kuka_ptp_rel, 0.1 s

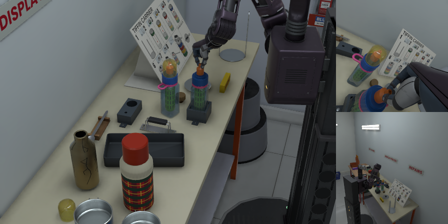R joints 155 10 -129 135 110 -70 143, 349 -74 1079, -1 -1 -100, 67 -74 0, 2, tips 14 28 104, 13 47 105, 6 37 53, -8 35 47, -18 35 43. Torso joints 651. Base. Camera 350 1485 2030, 6 -80 -60, -100 -7 -1

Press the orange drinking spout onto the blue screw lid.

PTP_REL {A1 -0.12, A2 -0.11, A3 -0.07, A4 0.11, A5 -0.17, A6 0.13, A7 0.25}
GRIP(0.0)
SET_thumb({thumb_x -0.4, thumb_y 3.5, thumb_z -1.5})
SET_index({index_x 0.6, index_y -3.8, index_z -2.4})
